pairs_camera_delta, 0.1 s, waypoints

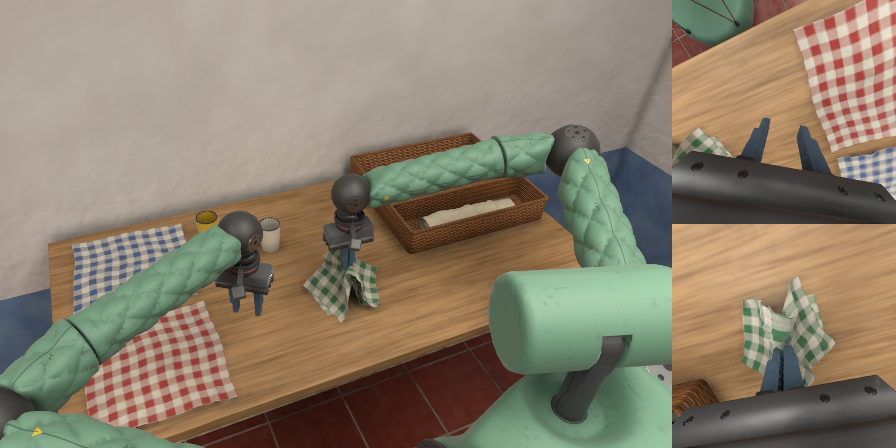R 26 96 1344, -3 78 63, -93 20 -30, 3. L -191 180 1192, -3 78 63, -98 -15 13, 39. Base. Camera 1019, 4 -78 -63

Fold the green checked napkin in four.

R: position x=+1 y=-9 z=-8 rotation rx=-0.2 ry=-0.1 rz=-0.1 grip=-1 | L: position x=+0 y=+0 z=+0 rotation rx=+0.0 ry=+0.5 rz=+0.5
